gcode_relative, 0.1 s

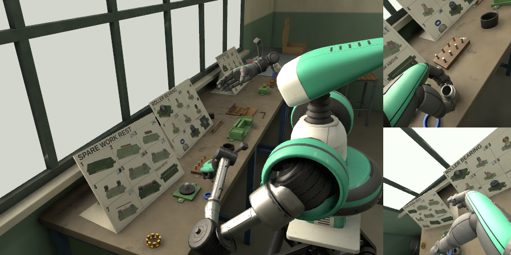R 418 -361 376, 15 96 -25, 92 -23 -32, 96, tips 15 -12 123, 21 106 124, 4 106 125, -13 107 122, -28 104 102. L 387 -127 33, -7 -19 -98, -88 48 -4, 27, tips 15 -26 124, 24 -68 126, 6 -67 125, -10 -40 60, -21 -40 55. Base. Camera -14 896 782, 40 -81 -42, -90 -43 -3

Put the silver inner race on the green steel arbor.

T2 G91 G1 X-0.5 Y0.4 Z9.9 A0.0 B0.0 C0.0 S12.3
